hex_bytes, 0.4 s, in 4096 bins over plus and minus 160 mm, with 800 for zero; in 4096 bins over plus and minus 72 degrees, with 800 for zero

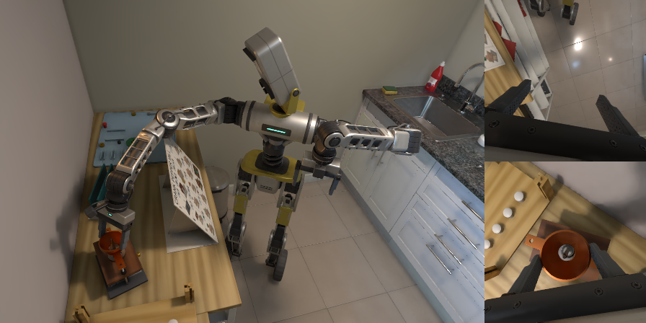R -346 869 577, -17 93 -33, -89 0 45, 78. L 291 703 706, 0 100 0, 96 0 -27, 110. Base. Camera 1047, 5 66 75, 100 -8 0

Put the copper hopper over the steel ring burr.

7BF80188F800800800617800800800800800800000800800800
